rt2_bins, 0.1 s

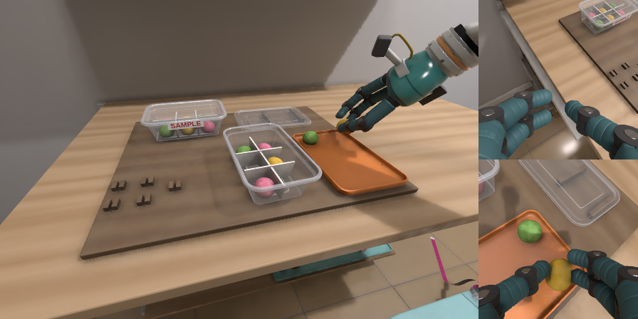R 491 -316 61, 50 34 -80, 75 -63 20, 18, tips 0 -17 145, 12 17 146, -12 19 146. L 433 301 171, 54 -37 -75, -57 -82 -1, 12, tips 0 15 146, 12 -14 147, -12 -14 147. Base. Head -14 36. Camera 192 -22 232, 78 -20 -59, -25 -97 0

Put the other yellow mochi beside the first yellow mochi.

0 127 134 137 128 128 131 220 128 128 128 128 128 128 128 128 128 128 128 128 128 128 128 230 128 128 128 128 128 128 128 128 128 128 128 128 128 128
